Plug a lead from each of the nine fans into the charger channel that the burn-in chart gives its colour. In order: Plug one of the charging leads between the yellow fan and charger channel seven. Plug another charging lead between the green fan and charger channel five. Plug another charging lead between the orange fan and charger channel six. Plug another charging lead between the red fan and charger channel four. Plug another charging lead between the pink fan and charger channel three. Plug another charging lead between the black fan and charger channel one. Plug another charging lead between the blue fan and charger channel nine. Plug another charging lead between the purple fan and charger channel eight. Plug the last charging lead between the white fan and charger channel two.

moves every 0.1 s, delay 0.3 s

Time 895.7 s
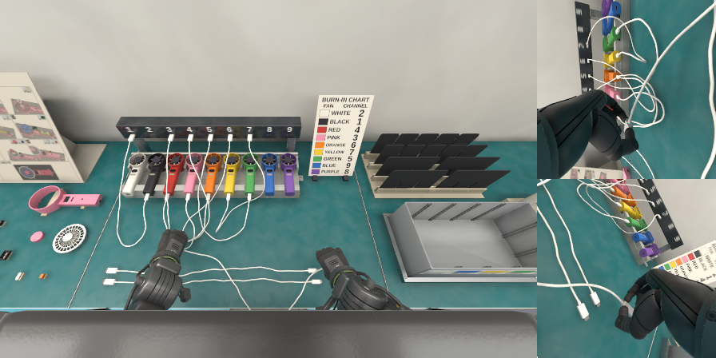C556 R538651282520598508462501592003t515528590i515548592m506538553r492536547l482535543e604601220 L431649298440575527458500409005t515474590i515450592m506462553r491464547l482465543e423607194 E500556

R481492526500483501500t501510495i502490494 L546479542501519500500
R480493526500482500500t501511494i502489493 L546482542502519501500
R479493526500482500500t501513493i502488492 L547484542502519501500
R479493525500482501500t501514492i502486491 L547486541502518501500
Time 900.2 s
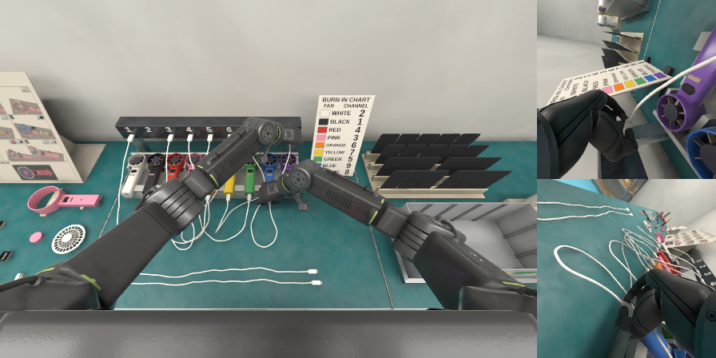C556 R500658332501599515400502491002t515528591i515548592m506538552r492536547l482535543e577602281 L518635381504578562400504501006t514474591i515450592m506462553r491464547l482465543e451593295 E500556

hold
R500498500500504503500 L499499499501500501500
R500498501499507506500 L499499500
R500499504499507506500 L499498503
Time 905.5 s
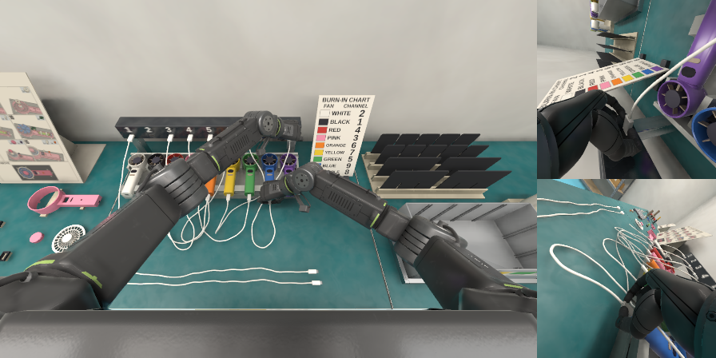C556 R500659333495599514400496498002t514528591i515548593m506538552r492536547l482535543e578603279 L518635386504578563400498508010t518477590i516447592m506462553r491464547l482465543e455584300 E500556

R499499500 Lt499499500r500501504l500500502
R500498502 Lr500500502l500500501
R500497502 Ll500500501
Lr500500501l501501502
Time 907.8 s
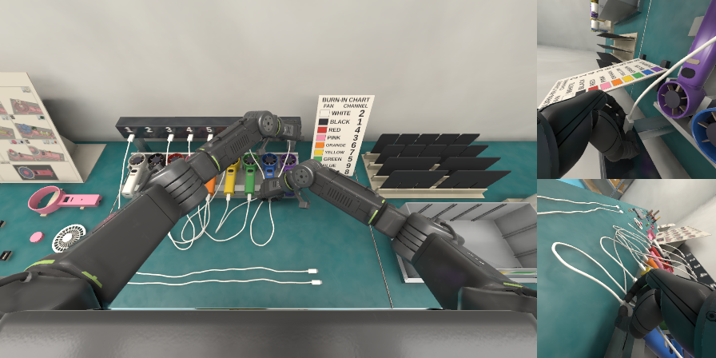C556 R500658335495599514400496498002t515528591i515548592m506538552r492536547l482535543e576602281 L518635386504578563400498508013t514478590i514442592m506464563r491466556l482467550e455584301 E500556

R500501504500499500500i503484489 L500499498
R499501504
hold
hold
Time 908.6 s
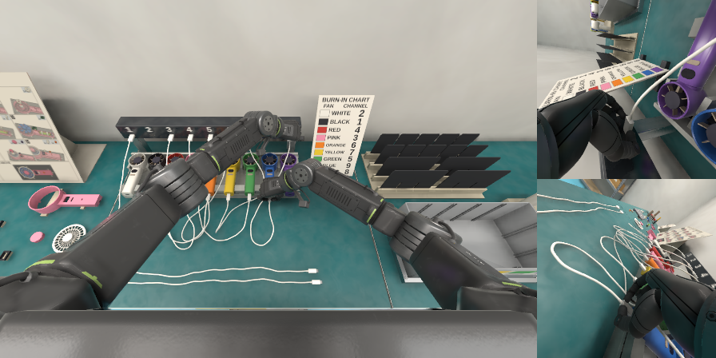C556 R500659336495599514400495497002t516528591i516548592m506538552r492536547l482535543e576602282 L518635386504578563400498508013t514478590i514442592m506464563r491466556l482467550e455584301 E500556

R500499506500495498500i504480484
R500499505
Rt500522485
hold
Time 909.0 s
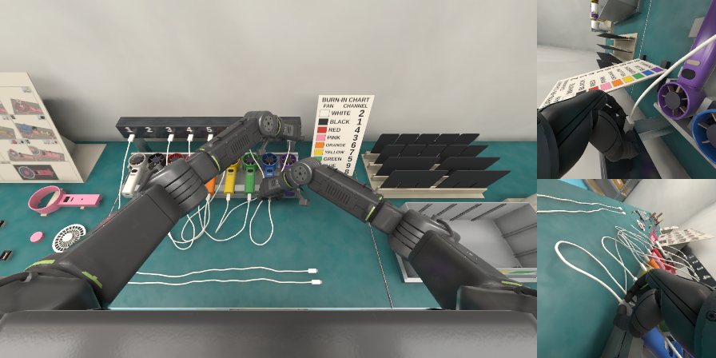C556 R500659337496599514400497494002t518528591i515548592m506538552r492536547l482535543e575602283 L518635386504578563400498508013t514478590i514442592m506464563r491466556l482467550e455584301 E500556

hold
R500499506501497497500
R499500508501494495500
R499499508501494496500
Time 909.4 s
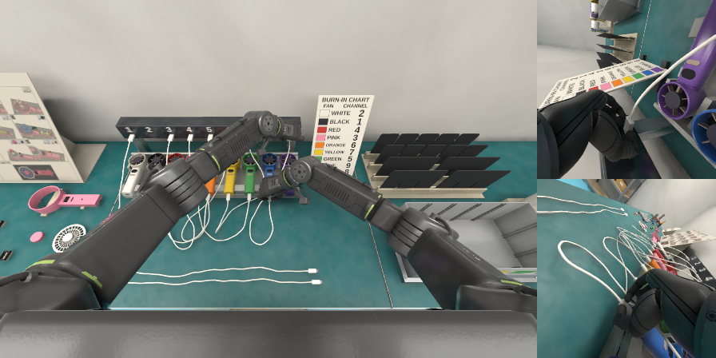C556 R500659337496599513400497492002t518528591i516548592m506538552r492536547l482535543e574601284 L518635386504578563400498508013t514478590i514442592m506464563r491466556l482467550e455584301 E500556

hold
R499499504500499499500
R500499503
hold
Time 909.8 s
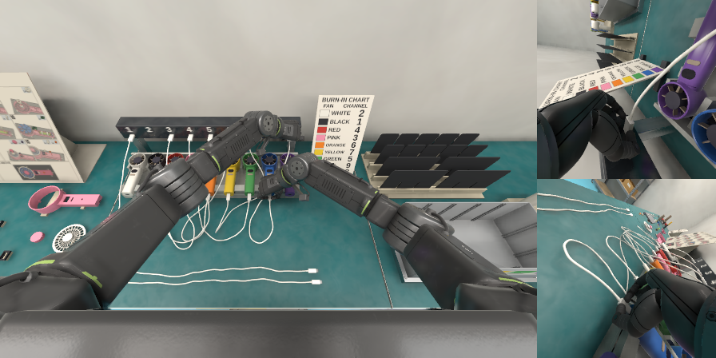C556 R500659338500599514401502486002t520528591i516548592m506538552r492536547l482535543e572600286 L518635386504578563400498508013t514478590i514442592m506464563r491466556l482467550e455584301 E500556

Rt500522485i505479484
R500499501t499517490i503485489m500499503r499499501l500500501
R500499500t497505496i501497496m500498506r500499502l501498504
R500500499t495497500i499506499m500499505r500498507l501497505
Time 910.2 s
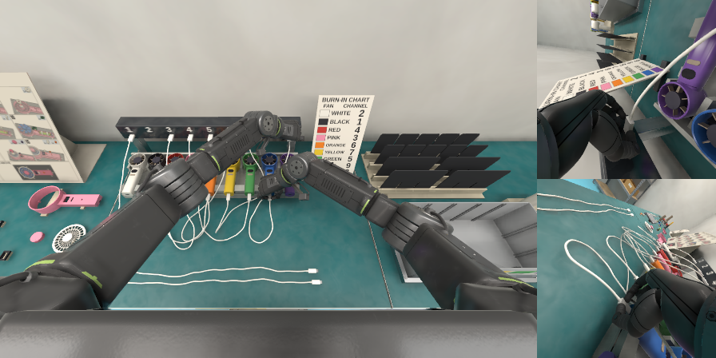C556 R500659338500599514401502486002t520528591i516548592m506538552r492536547l482535543e572600286 L518635386504578563400498508013t514478590i514442592m506464563r491466556l482467550e455584301 E500556

Rt495495500i499508499m500499506r500499505l501498505
R499499498t494494500i498508500m499501505
Rt497496500i499504501r500500502l500500502
Rt499499500i500500501m500501502
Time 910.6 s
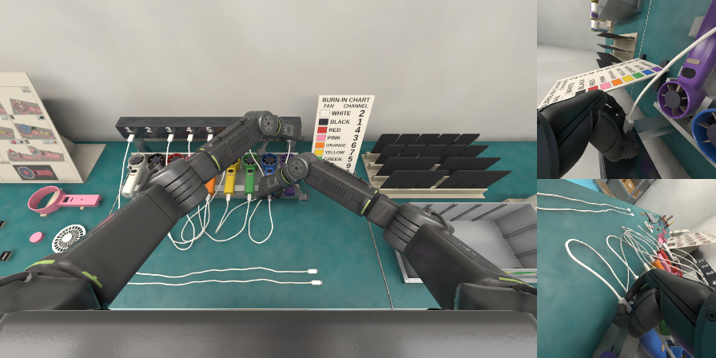C556 R500659338500599514401502486003t517527590i515551591m506536558r492534551l482533547e572600285 L518635386504578563400498508013t514478590i514442592m506464563r491466556l482467550e455584301 E500556

Rr500500502l500500501
Rt501501500
R500499499t501499500i500501500 Lt500502500i500499500
R500496498r500499501 L499495496
R500491497t500499500 L499492493
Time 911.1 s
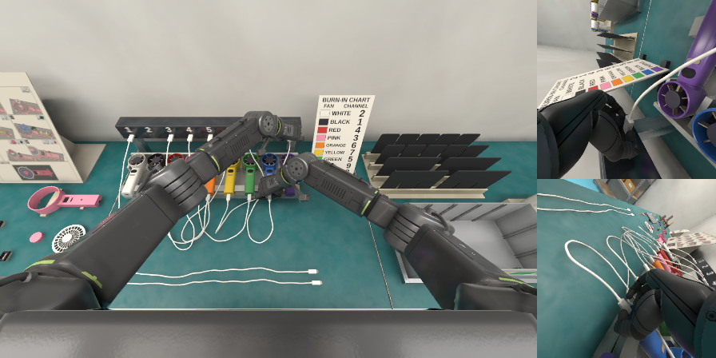C556 R500659337500599514401502486010t514523590i514555592m505537562r492534555l482533550e572600285 L518635386504578563400498508013t514478590i514442592m506464563r491466556l482467550e454584300 E500556

R500485494 L497487488
R501480491500502500500 L494484483500498500500
R505479487500506500500e519495496 L483486476499495499500
R509481484501511500500 L472491469498491498500
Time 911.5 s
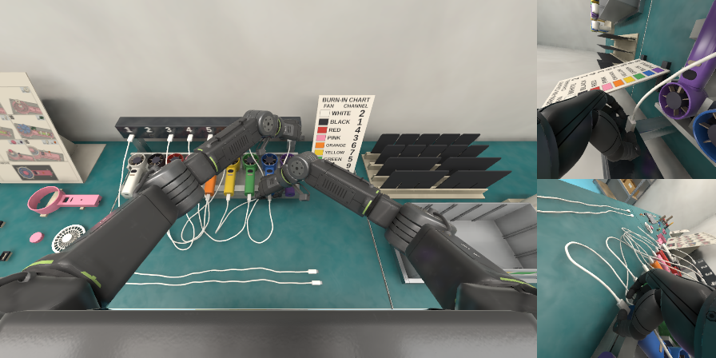C556 R500657337500599514401502486012t515522590i514556592m505537562r492533556l482533550e573600285 L518633384504578563400498508015t514480590i514441592m506464563r491466556l482467550e453585300 E500556

R513485481501516500500 L460497463497487498500
R516487480501520500500 L452501459497484498500
R518489479501522500500 L448503457497482498500
R519489479501522499500 L447504457497481497500
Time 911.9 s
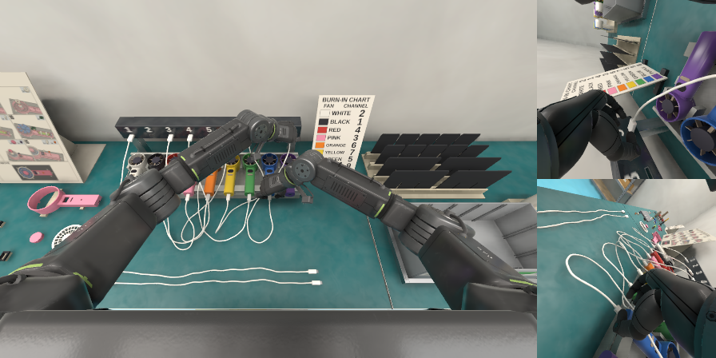C556 R502650333502599515400502495012t514522590i514557592m505537562r492533556l482533550e579598283 L511629376500579562400499501015t514480590i514441592m506464563r491466556l482467550e440589298 E500556

R520491480501522499500 L447505458497482497500
R521493481501522499500 L446505458497482498500
R523496482501522500500 L446505458497482498500
R525498482501522500500 L446505458497481498500
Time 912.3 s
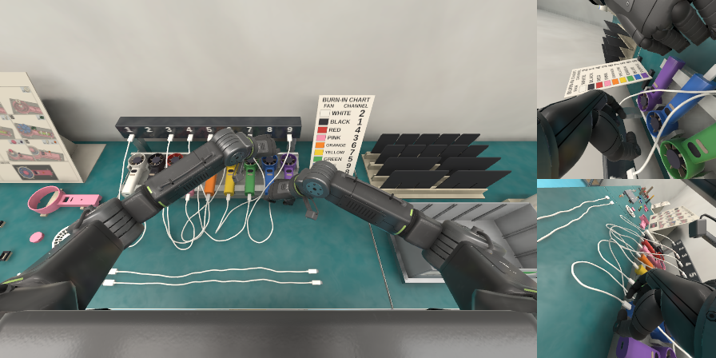C556 R509646326506599515402503521012t514522590i514557592m505537562r492533556l482533550e589599275 L493630361489581558402502479015t514480590i514441592m506464563r491466556l482467550e421597286 E500556

R525499483501522500500 L446505459496481498500
R526500483501523499500 L446505460496481499500
R526499484502523499500 L444506462497482499500
R526500483502523499500 L442508465497482499500
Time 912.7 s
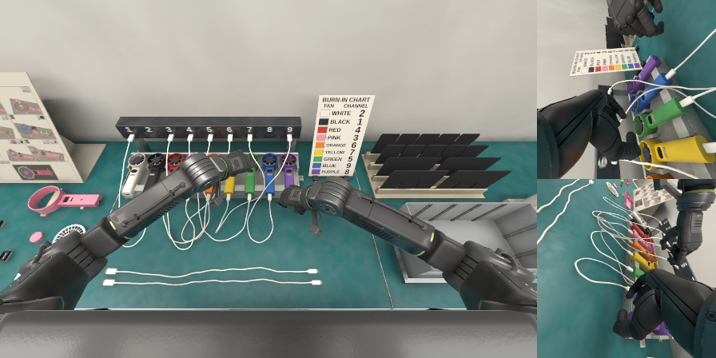C556 R517645320510599514412502547012t514522590i514557592m505537562r492533556l482533550e596601266 L474632347480583552409504458015t514480590i514441592m506464563r491466556l482467550e406601270 E500556

R526500483501522499500 L440510467497481498500
R527500482501522499500 L439510469496481498500
R528500482501522499500 L438510470496481498500
R528500482501522499500 L438510470497481499500
